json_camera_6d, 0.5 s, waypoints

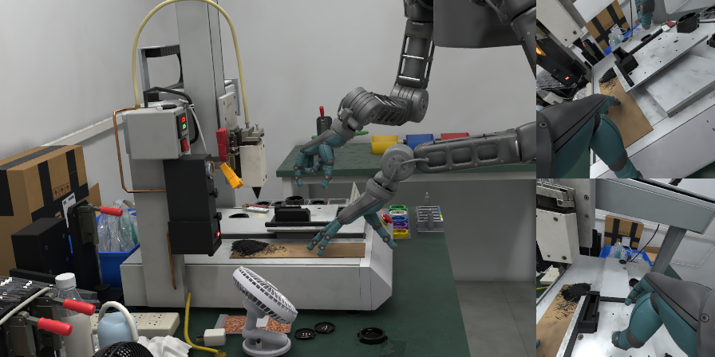R 108 10 1568, -11 99 -7, -86 -6 51, 34, tips 15 13 124, 15 80 125, 6 44 74, -10 40 66. L 202 159 1425, 13 97 22, 98 -9 -20, 96, tips 16 29 116, 24 -131 110, 4 -153 102, -15 -130 111. Base. Camera 629, -7 -97 -24
{"right": {"position": [0.108, 0.010, 1.568], "rotation": [-0.503, -0.117, -0.856, -0.857, -0.063, 0.512], "gripper": 0.034, "thumb": [0.015, 0.013, 0.124], "index": [0.015, 0.080, 0.125], "middle": [0.006, 0.044, 0.074], "ring": [-0.010, 0.040, 0.066]}, "left": {"position": [0.202, 0.159, 1.425], "rotation": [0.177, -0.245, 0.953, 0.975, -0.088, -0.204], "gripper": 0.096, "thumb": [0.016, 0.029, 0.116], "index": [0.024, -0.131, 0.110], "middle": [0.004, -0.153, 0.102], "ring": [-0.015, -0.130, 0.111]}, "base": [0.000, 0.000, 0.000]}

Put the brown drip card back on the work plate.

{"right": {"position": [0.108, 0.009, 1.569], "rotation": [-0.503, -0.117, -0.856, -0.857, -0.062, 0.512], "gripper": 0.034, "thumb": [0.015, 0.013, 0.124], "index": [0.015, 0.080, 0.125], "middle": [0.006, 0.044, 0.074], "ring": [-0.010, 0.040, 0.065]}, "left": {"position": [0.162, 0.159, 1.450], "rotation": [0.179, -0.248, 0.952, 0.971, -0.109, -0.211], "gripper": 0.096, "thumb": [0.016, 0.029, 0.115], "index": [0.025, -0.132, 0.109], "middle": [0.004, -0.153, 0.102], "ring": [-0.017, -0.136, 0.106]}, "base": [0.000, 0.000, 0.000]}
